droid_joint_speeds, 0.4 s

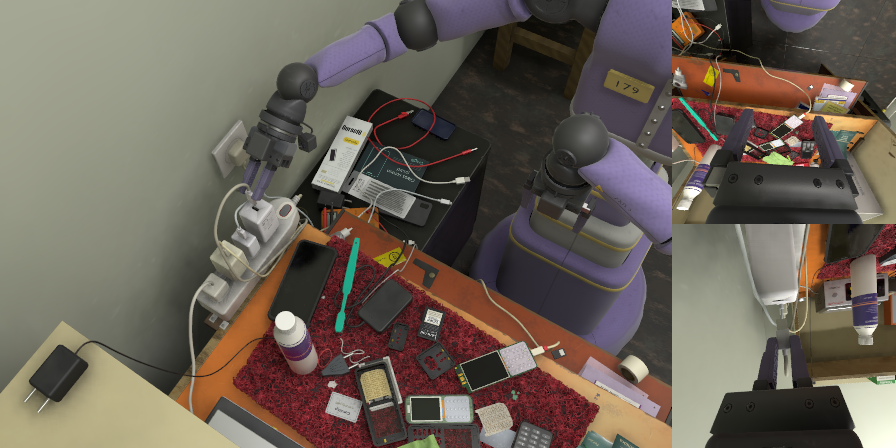R joints 17 53 10 73 73 -44 -30, 455 -451 162, 85 1 -53, -1 100 0, 14. L joints 77 10 -73 113 77 -109 98, 275 -37 194, 0 0 -100, 0 100 0, 68. Torso joints 319. Camera 792 31 1082, -34 -32 -88, -55 83 -9

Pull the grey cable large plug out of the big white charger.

[0.00, 0.01, 0.00, 0.01, 0.00, -0.01, 0.01, 1.00, 0.00, 0.00, 0.00, 0.00, 0.00, 0.00, 0.00, 0.00, 0.000]
